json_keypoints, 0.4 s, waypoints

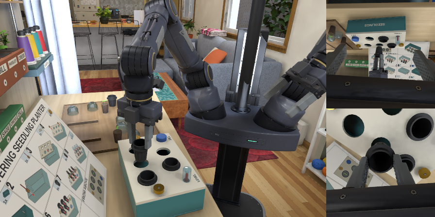R 546 -255 1017, -1 -1 -100, 16 99 -1, 40. L 386 87 1123, 28 -62 -73, 91 40 0, 110. Base. Camera 1045 -21 1364, -86 -29 -41, -33 94 2
{"right": {"points": [547.3, -254.7, 1137.0, 541.7, -284.9, 1017.2, 551.2, -225.8, 1016.8]}, "left": {"points": [353.1, 161.7, 1211.1, 445.6, 113.5, 1123.1, 326.7, 61.0, 1122.8]}, "base": [0.0, 0.0, 0.000]}

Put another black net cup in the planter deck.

{"right": {"points": [547.0, -254.8, 1090.9, 541.7, -283.7, 971.1, 550.8, -227.2, 970.8]}, "left": {"points": [353.4, 161.7, 1211.1, 445.9, 113.5, 1123.0, 327.0, 61.0, 1122.8]}, "base": [0.0, 0.1, 0.000]}
